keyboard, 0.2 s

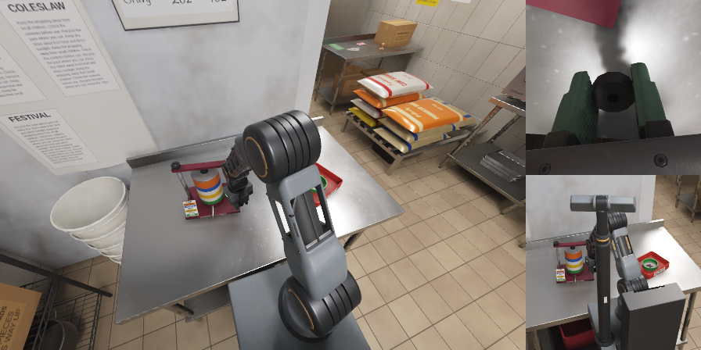R -90 645 430, -1 100 0, 80 0 59, 30. Base. Head -18 48. Camera 747, 0 75 66, 100 0 0

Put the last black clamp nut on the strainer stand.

> a5 r38 w8 q8 x30
